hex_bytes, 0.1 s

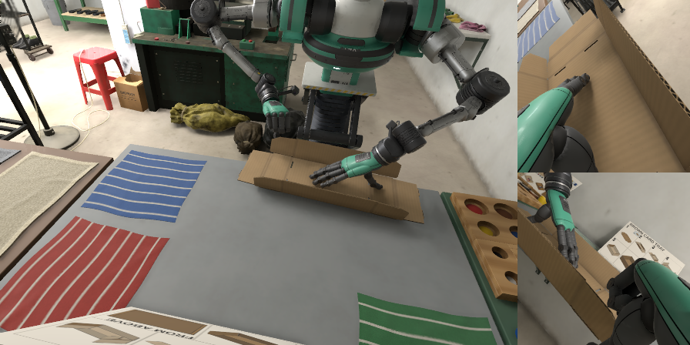R 104 512 771, 13 82 -56, 20 -57 -80, 23, tips 9 3 123, 21 42 64, 5 40 64, -10 37 58, -28 36 54. L 292 566 620, 3 100 -2, 98 -4 -21, 96, tips 16 37 105, 26 -144 96, 10 -156 99, -18 -145 97, -38 -124 85. Base. Camera 1357, 3 65 76, 100 -5 0

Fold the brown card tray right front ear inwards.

800800800800800800C21800800800800800800800800800800800800800800800800800800800800800000800800800800800800800800800800800800800800800800800800
